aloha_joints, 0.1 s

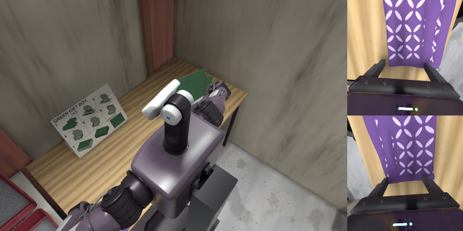R joints 35 65 -87 102 -46 -29 25, 285 -298 808, -2 0 -100, 100 0 -2, 95. L joints 43 64 -98 104 -42 -30 28, 279 287 808, 0 0 -100, -100 0 0, 108. Torso joints 886. Base. Camera -177 302 2073, 40 -50 -77, -77 -64 1
[0.751, 1.114, -1.718, 1.816, -0.731, -0.521, 0.495, 0.98, 0.618, 1.130, -1.524, 1.781, -0.799, -0.501, 0.432, 0.86, 0.886, 0.000, 0.000, 0.000]

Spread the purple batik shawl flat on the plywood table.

[0.747, 1.114, -1.719, 1.814, -0.729, -0.518, 0.493, 0.62, 0.616, 1.132, -1.525, 1.783, -0.797, -0.502, 0.432, 0.50, 0.886, 0.000, 0.000, 0.000]
